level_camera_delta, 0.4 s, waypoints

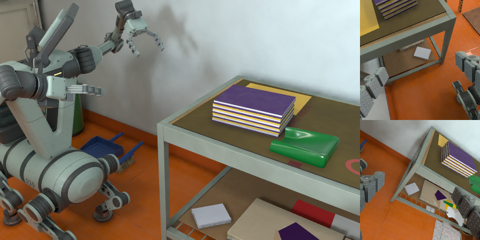R -266 422 963, 53 46 71, 85 -29 -45, 116. L -124 462 1498, 48 68 -55, -74 -1 -67, 116. Camera 1275, 0 46 89, 100 1 0

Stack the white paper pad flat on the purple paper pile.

R500500500500500500500 L586609455505484505500
